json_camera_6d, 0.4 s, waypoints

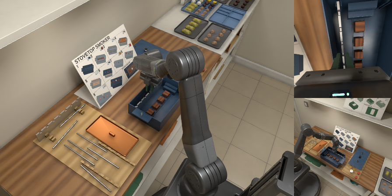R 14 -44 1310, -7 66 75, 83 46 -32, 16. Base. Camera 1036, 7 -66 -75
{"arm": {"position": [0.014, -0.044, 1.310], "rotation": [0.557, -0.598, 0.577, 0.828, 0.457, -0.325], "gripper": 0.016}, "base": [0.000, 0.000, 0.000]}

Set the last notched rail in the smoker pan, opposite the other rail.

{"arm": {"position": [-0.047, -0.054, 1.259], "rotation": [0.557, -0.598, 0.576, 0.828, 0.457, -0.325], "gripper": 0.022}, "base": [0.000, 0.000, 0.000]}
